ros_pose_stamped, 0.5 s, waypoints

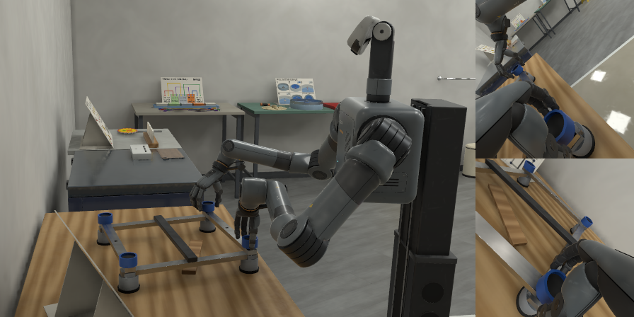R 532 -482 99, -1 -1 -100, 84 55 -1, 59, tips 17 9 123, 27 84 125, 6 84 124, -16 84 121. L 376 -137 101, 0 -2 -100, -16 99 -2, 58, tips 17 -9 124, 27 -84 125, 6 -84 125, -16 -84 121. Base. Camera 403 1437 712, 1 -98 -22, -100 -2 3
right_pose: {position: {x: 0.5315, y: -0.4821, z: 0.0992}, orientation: {x: -0.477, y: -0.879, z: 0.004, w: 0.001}}
right_gripper: {position: 0.0586}
right_thumb: {thumb_x: 0.0170, thumb_y: 0.0092, thumb_z: 0.1232}
right_index: {index_x: 0.0270, index_y: 0.0844, index_z: 0.1250}
right_middle: {middle_x: 0.0056, middle_y: 0.0842, middle_z: 0.1242}
right_ring: {ring_x: -0.0159, ring_y: 0.0838, ring_z: 0.1207}
left_pose: {position: {x: 0.3763, y: -0.1370, z: 0.1008}, orientation: {x: -0.078, y: 0.997, z: -0.009, w: 0.001}}
left_gripper: {position: 0.0579}
left_thumb: {thumb_x: 0.0167, thumb_y: -0.0095, thumb_z: 0.1236}
left_index: {index_x: 0.0269, index_y: -0.0837, index_z: 0.1247}
left_middle: {middle_x: 0.0056, middle_y: -0.0840, middle_z: 0.1248}
left_ring: {ring_x: -0.0159, ring_y: -0.0841, ring_z: 0.1212}
base: {forward: 0.0000, left: 0.0000, turn_left: 0.000}

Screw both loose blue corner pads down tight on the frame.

right_pose: {position: {x: 0.5329, y: -0.4842, z: 0.1027}, orientation: {x: -0.063, y: -0.998, z: 0.000, w: -0.001}}
right_gripper: {position: 0.0528}
right_thumb: {thumb_x: 0.0170, thumb_y: 0.0147, thumb_z: 0.1232}
right_index: {index_x: 0.0270, index_y: 0.0819, index_z: 0.1240}
right_middle: {middle_x: 0.0056, middle_y: 0.0807, middle_z: 0.1242}
right_ring: {ring_x: -0.0159, ring_y: 0.0803, ring_z: 0.1207}
left_pose: {position: {x: 0.3751, y: -0.1381, z: 0.1020}, orientation: {x: -0.537, y: 0.844, z: -0.001, w: 0.000}}
left_gripper: {position: 0.0534}
left_thumb: {thumb_x: 0.0167, thumb_y: -0.0130, thumb_z: 0.1236}
left_index: {index_x: 0.0269, index_y: -0.0802, index_z: 0.1247}
left_middle: {middle_x: 0.0056, middle_y: -0.0805, middle_z: 0.1248}
left_ring: {ring_x: -0.0159, ring_y: -0.0806, ring_z: 0.1212}
base: {forward: 0.0000, left: 0.0000, turn_left: 0.001}
